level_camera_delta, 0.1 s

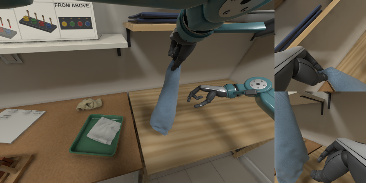R 281 329 329, -63 74 -24, -52 -16 84, 14, tips 15 26 124, 16 67 125, 6 43 73. L 121 119 293, 0 97 26, -3 26 -97, 0, tips 15 -39 125, 17 -51 126, 6 -45 62. Base. Head -12 38. Camera 552, 0 62 79, 100 0 0

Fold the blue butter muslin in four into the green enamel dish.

R502505500493509505486t501516496i502485496m500500498 L500500500500500500501t504469485i507531483m500500501 B500500500 E499500
